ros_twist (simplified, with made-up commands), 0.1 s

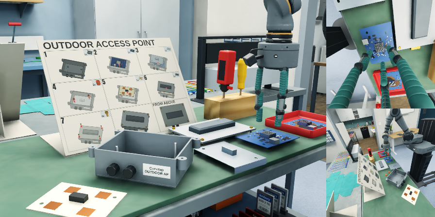R 450 -68 77, 0 0 -100, 87 50 0, 52. Camera -75 696 314, 77 -59 -24, -60 -80 1

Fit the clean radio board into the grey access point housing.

twist: {linear: {x: 0.000, y: 0.000, z: 0.000}, angular: {x: 0.00, y: 0.00, z: 0.00}}
gripper: {position: 0.052}
